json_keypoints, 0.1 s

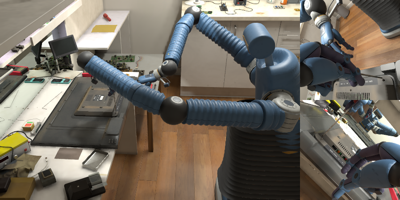R 767 -14 87, 34 4 -94, 93 13 34, 35, tips 15 17 144, 24 66 142, 7 66 142, -8 32 70. L 903 111 181, 9 -14 -99, 84 54 0, 0, tips 17 -50 142, 24 -36 140, 6 -46 143, -9 -36 58. Camera 532 1428 952, 10 -85 -52, -99 -10 -3
{"right": {"points": [725.7, -19.5, 199.5, 741.4, -17.8, 77.5, 792.1, -10.6, 96.3], "thumb": [15.2, 16.6, 144.4], "index": [23.6, 66.2, 142.3], "middle": [6.7, 66.0, 141.7], "ring": [-8.4, 31.6, 70.0]}, "left": {"points": [891.3, 128.7, 298.9, 911.0, 116.9, 180.7, 894.1, 106.1, 180.7], "thumb": [16.6, -50.2, 142.4], "index": [23.7, -36.4, 139.7], "middle": [6.3, -46.4, 142.7], "ring": [-8.8, -36.0, 57.6]}}

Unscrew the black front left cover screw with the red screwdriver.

{"right": {"points": [725.6, -19.3, 199.4, 741.3, -17.6, 77.4, 791.9, -10.3, 96.1], "thumb": [15.3, 16.7, 144.4], "middle": [6.6, 65.6, 141.9], "ring": [-8.3, 31.4, 69.8]}, "left": {"points": [891.2, 129.2, 297.3, 912.1, 116.2, 179.5, 895.3, 105.4, 179.4], "thumb": [17.5, -75.5, 133.6], "index": [17.8, -27.6, 134.7], "middle": [4.0, -24.8, 131.2], "ring": [-8.8, -35.8, 58.2]}}
